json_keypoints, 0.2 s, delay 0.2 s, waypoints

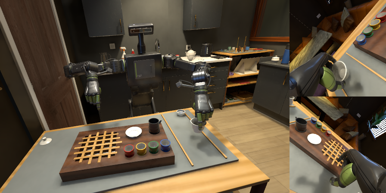R 424 -337 196, -1 1 -100, 100 1 -1, 38, tips 15 10 125, 15 83 126, 7 44 74, -10 40 66, -21 39 60. L 666 137 135, 1 0 -100, -95 32 -1, 37, tips 15 -12 124, 15 -84 125, 6 -44 63, -10 -41 57, -22 -41 52. Base. Camera 1191 -202 536, -91 15 -39, 20 98 -7
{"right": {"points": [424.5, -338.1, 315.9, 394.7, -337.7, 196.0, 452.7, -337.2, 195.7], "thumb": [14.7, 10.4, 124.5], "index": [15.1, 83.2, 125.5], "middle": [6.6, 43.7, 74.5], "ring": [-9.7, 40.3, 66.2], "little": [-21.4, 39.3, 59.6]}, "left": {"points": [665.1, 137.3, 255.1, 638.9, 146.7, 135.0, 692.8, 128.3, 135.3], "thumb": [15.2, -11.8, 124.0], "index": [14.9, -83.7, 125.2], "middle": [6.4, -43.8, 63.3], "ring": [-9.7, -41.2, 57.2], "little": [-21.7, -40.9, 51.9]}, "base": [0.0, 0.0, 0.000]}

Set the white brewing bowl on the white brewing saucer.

{"right": {"points": [424.4, -337.5, 315.7, 394.8, -338.2, 195.8, 452.9, -337.1, 195.5], "thumb": [14.7, 9.7, 124.5], "index": [15.1, 83.7, 125.4], "middle": [6.6, 43.7, 74.6], "ring": [-9.7, 39.4, 65.6], "little": [-21.2, 39.3, 59.7]}, "left": {"points": [638.9, 57.3, 299.9, 619.1, 65.1, 179.8, 658.6, 48.5, 179.9], "thumb": [15.0, -22.8, 123.5], "index": [15.4, -72.9, 124.4], "middle": [6.4, -43.5, 63.2], "ring": [-10.7, -43.6, 55.5], "little": [-21.3, -40.8, 51.9]}, "base": [-0.1, -0.2, 0.000]}
